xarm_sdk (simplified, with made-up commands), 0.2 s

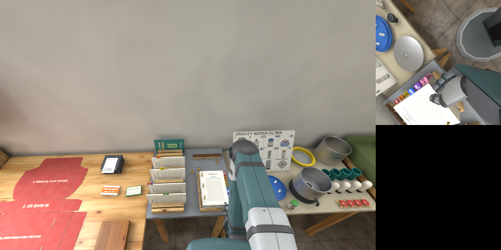R 379 31 94, 94 24 -24, -20 -19 -96, 12, tips 15 33 125, 21 59 126, 5 60 125. Base. Camera 21 185 1028, 71 11 -70, 15 -99 0
arm.set_servo_cartesian([378.9, 30.7, 93.7, -103.8, -7.4, -74.1])
arm.set_gripper_position(104)
arm.move_thumb(14.7, 33.0, 124.6)
arm.move_index(21.3, 59.5, 125.6)
arm.move_middle(4.5, 59.9, 125.4)
base.move(0.0, 0.0, 0.0)

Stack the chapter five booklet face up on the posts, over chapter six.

arm.set_servo_cartesian([365.2, 27.6, 96.1, -103.5, -7.4, -74.5])
arm.set_gripper_position(105)
arm.move_thumb(14.8, 32.7, 124.6)
arm.move_index(21.3, 59.8, 125.5)
arm.move_middle(4.6, 60.3, 125.5)
